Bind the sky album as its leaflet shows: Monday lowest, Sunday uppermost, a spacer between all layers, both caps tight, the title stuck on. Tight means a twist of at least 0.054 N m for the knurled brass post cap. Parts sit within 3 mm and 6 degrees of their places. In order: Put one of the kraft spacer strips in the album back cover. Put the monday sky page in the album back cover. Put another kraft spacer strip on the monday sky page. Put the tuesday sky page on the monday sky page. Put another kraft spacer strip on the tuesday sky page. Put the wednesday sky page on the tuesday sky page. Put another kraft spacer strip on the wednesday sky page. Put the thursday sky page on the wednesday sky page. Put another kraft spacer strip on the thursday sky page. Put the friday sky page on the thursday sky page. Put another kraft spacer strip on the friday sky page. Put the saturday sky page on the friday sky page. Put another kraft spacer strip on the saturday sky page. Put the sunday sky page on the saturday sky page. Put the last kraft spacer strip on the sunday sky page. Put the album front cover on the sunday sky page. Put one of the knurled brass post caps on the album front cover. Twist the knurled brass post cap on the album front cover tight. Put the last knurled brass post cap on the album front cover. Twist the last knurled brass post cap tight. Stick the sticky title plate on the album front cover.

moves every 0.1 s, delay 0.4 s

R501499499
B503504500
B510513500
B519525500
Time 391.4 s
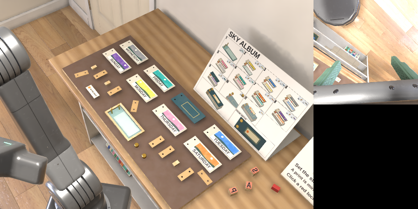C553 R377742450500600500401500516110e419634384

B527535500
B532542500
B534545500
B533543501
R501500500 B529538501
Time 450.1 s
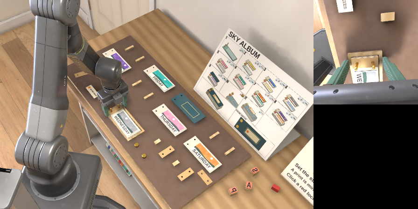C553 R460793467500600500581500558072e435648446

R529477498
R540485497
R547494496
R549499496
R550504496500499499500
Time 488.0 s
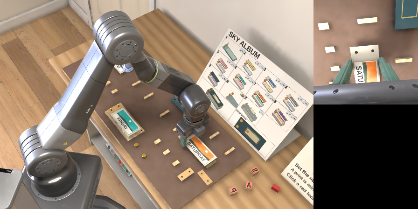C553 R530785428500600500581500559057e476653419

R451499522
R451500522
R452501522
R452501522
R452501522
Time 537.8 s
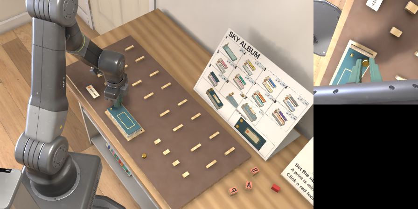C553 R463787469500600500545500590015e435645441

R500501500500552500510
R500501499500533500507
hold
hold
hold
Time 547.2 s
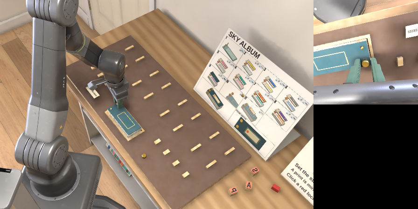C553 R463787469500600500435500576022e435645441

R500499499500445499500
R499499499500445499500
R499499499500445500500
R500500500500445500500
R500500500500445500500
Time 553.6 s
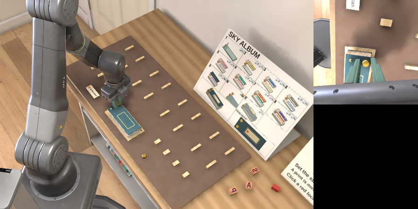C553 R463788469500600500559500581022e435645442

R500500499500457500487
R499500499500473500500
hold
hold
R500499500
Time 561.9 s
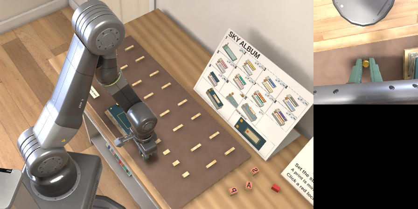C553 R489793416500600500447500585015e463645419

R486489518500456500500
R485492519500456501500
R485495520500456501500
R485496520500456500500
R485497520501456500500
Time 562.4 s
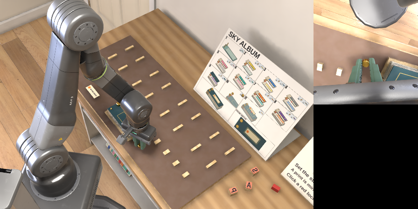C553 R484784423500600500407500536015e451639418

R485498520501456500500
R485499520500455500500
R484500520500455500500
R484500520501456500500
R485500519501456500500
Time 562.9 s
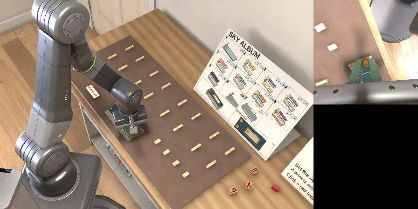C553 R477782433500600500407500463015e445638420

R485500519500456500500
R485500520500456501500
R485501520500456501500
R485501520500455500500
R485501520501455500500
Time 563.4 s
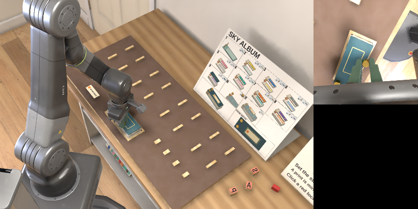C553 R468783445500600499474500404015e438638427

R485501519501456500500
R486501518500459500500
R487501517500463500500
R489501514500472501500
R491501511500482501500
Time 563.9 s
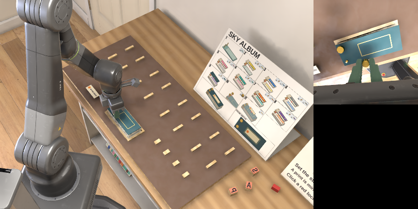C553 R460783456500600500554500416015e433639432

R495500506501491500500
hold
hold
hold
hold
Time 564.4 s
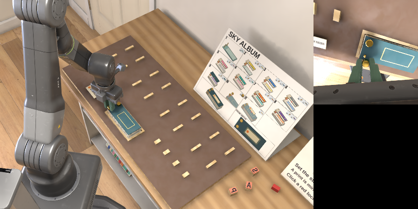C553 R455784463500600499585500448015e430641435

hold
hold
R500499499
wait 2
R500500499
hold
R501501501
R502502503
R503503504
R502503503
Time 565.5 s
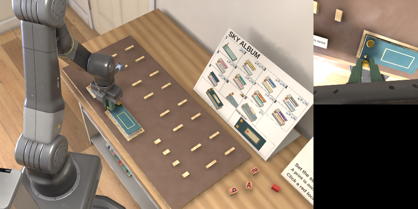C553 R455784463500600500586500449015e430640435

R501503501500500500500
R500503500
R500503500
R499503499
R499503499
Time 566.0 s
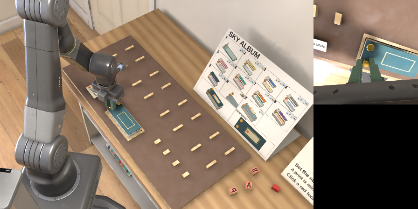C553 R456786464500600500586500449015e431642438

R500502499
hold
R500502500
hold
hold
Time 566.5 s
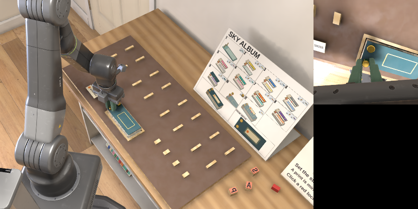C553 R456787464500600500586500449015e431643439

R500502500500523500500
R500502500500546500500
R500502500500555500500
R500502500500556500500
R500502500500556500500
R500502500500556500500
R500502500500556500500
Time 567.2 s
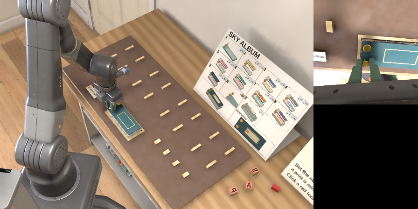C553 R456787464500600500556500417015e431643439

R500502500500555500500
R500502500500555500500
R500502500500556500500
R500502500500556500500
R500502500500556500500
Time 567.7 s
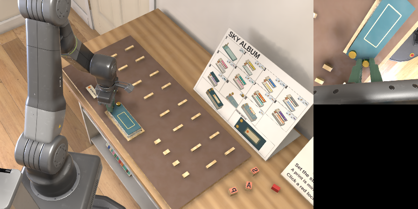C553 R456787464500600500467500406015e431643439

R500502500500556500500
R500502500500556500500
R500502500500556500500
R500502500500556500500
R500502500500556500500
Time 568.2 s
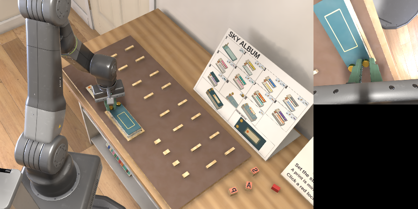C553 R456787464500600500402500480015e431643439

R500502500500556500500
R500502500500556500500
R500502500500556500500
R500502500500555500500
R501502500500555500500
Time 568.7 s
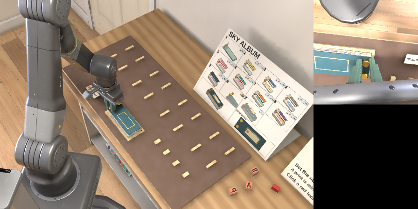C553 R456787464500600500441500581015e431643439

R501502500500556500500
R500502500500556499500
R500502499500556499500
R500502499500556500500
R500502499500556500500
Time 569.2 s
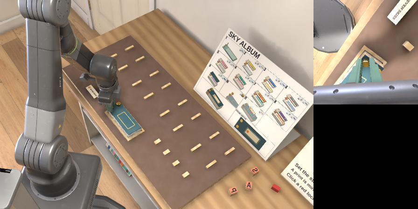C553 R456787464500600500530500596015e431643439

R500502499500552500510
R500502499500533500507
hold
R500502499500502500500
hold
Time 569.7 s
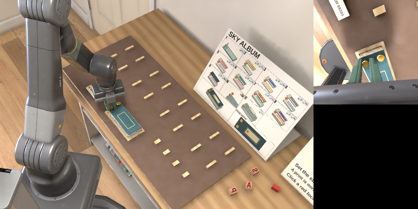C553 R456787465500600500599500513015e431643440

hold
R500499499500496500500
R500499500500477500500
R499499500500457500500
R499499499500447500500
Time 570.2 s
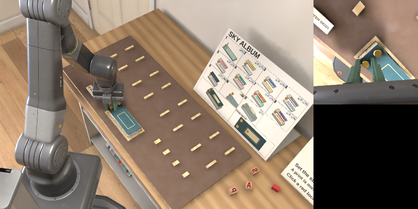C553 R456788464500600500600500494022e432643440

R500499499500445500500
R500500500501445500500
R500500500501445500500
R500500499500445500500
R499499499500445500500
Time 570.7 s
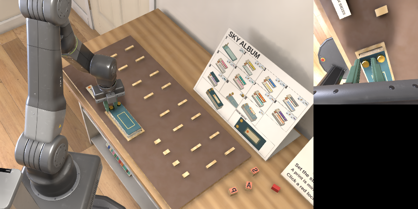C553 R456788464500600500589500546022e431643440

R499499499500445500500
R500499499500444500500
R500500500500444500500
R500500500500445500500
R499500499500445500500
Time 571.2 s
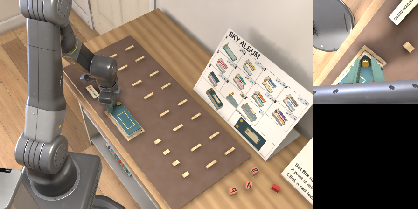C553 R456788465500600500496500600022e432643440

R499499499500445500500
R500499499500445500500
R500499499501445500500
R500500499501445500500
R500500500500445499500
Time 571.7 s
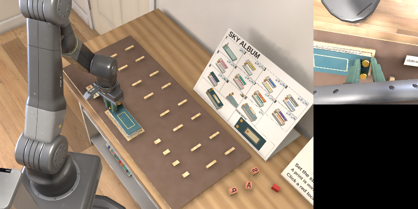C553 R456788464499600500412500547022e432643440

R499499500500445499500
R499499499500445500500
R500500499500445500500
R500500499500445500500
R500499499500444500500
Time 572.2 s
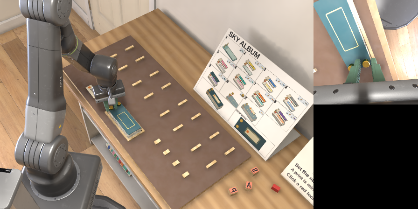C553 R457788465500600500415500448022e431643440

R500499499500444500500
R500499500500445500500
R499500500501445500500
R499500499501445500500
R500499499500449500487
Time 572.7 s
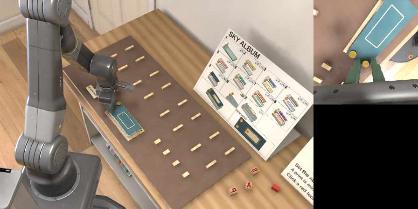C553 R456787464500600499492499400022e432643440

R500499500500468500500
hold
R499500499500498500500
hold
hold
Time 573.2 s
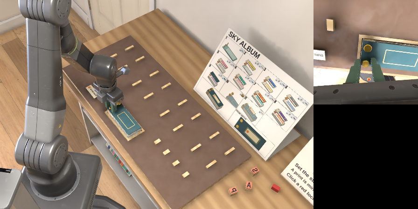C553 R456787465500600500584500445022e431643440

hold
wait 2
R500500499500523500500
R500500499500546500500
R500500499500555500500
R500500499500555500500
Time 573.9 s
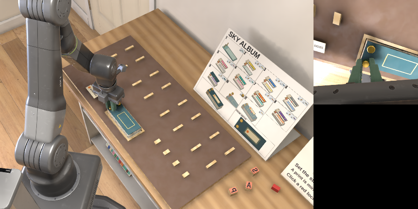C553 R456787465500600500586500449015e431643440

R499500499500555500500
R499500500500555500500
R499500500500555500500
R500500500500555500500
R500500500500556500500
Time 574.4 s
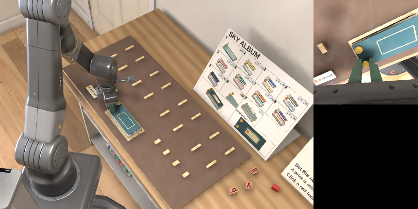C553 R456787464500600500518500402015e432643440

R500500500500556500500
R500500500500555500500
R500500500500555500500
R500500499500555500500
R500500499500555500500
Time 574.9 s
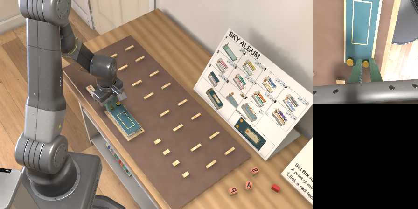C553 R456787464500600500424500435015e432643440

R500500499500555500500
R500500499500555500500
R500500499500555500500
R500500499500555500500
R500500499500555500500
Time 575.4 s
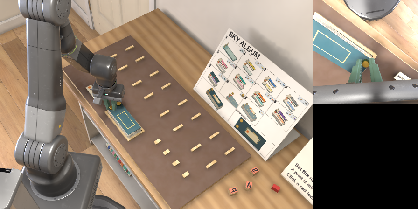C553 R456787465500600500405500532015e432643440

R500500499500556500500
R500500499500556500500
R500500499500555500500
R500500499500555500500
R500500499500555500500
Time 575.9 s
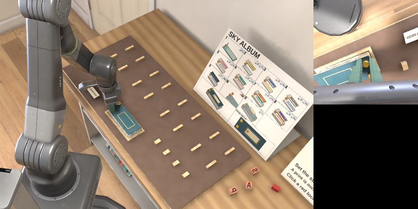C553 R456787465500600500490500599015e431643440

R500500499500555500500
R500500499500555500500
R500500499500555500500
R500500498500552500510
R500499498500533500507
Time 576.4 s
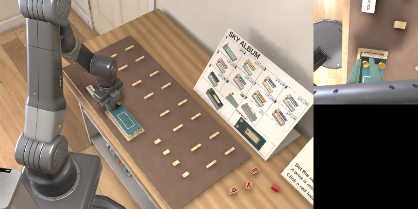C553 R456788465500600500574500568015e431643440

hold
R500500499
hold
hold
R500499500500496500500
